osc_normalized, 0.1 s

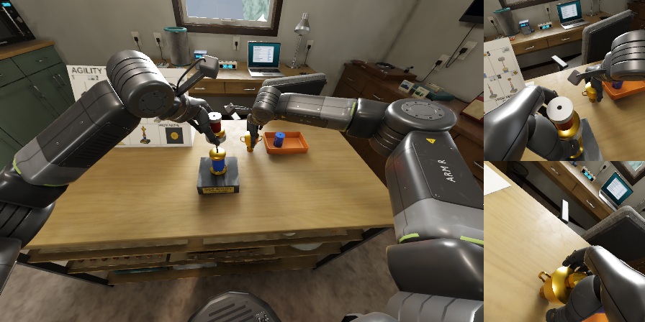R 639 -253 69, 0 -1 -100, 97 -25 0, 76, tips 15 2 125, 21 94 126, 4 92 125, -12 92 121, -28 93 108. L 521 -90 201, -9 -44 -89, -98 18 1, 50, tips 15 -15 124, 21 -80 125, 4 -81 125, -12 -74 122, -27 -77 110. Base. Camera 156 -30 470, 65 -26 -71, -32 -95 5

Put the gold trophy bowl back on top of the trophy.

[0.000, 0.000, 0.000, 0.000, 0.000, 0.000, -0.51, -0.002, 0.021, 0.001, 0.000, 0.000, 0.006, 0.000, 0.000, 0.000, 0.000, 0.000, 0.000, 0.000, 0.000, 0.000, -0.001, 0.002, -0.052, 0.000, 0.000, 0.000, 0.27, 0.000, 0.000, 0.000, 0.000, 0.000, 0.000, 0.000, 0.000, 0.000, 0.000, 0.000, 0.000, 0.000, 0.000, 0.000, 0.000, 0.000, 0.000]
